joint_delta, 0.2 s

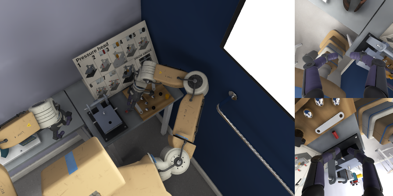R joints 115 46 -118 101 -57 32 -7, 394 -233 921, -9 43 -90, -91 33 24, 18, tips 0 -18 146, 0 17 147. L joints 133 2 -109 92 -71 40 -45, 366 75 1025, 0 0 -100, 70 -71 -1, 27, tips 0 22 130, 0 -21 131. Torso joints 450. Base. Camera -80 -124 2080, 38 -17 -91, -41 -91 0

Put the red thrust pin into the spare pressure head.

R473504458479548465289505t500498500i500503500 L500500500500500500500501t500500500i500500500 B500500500
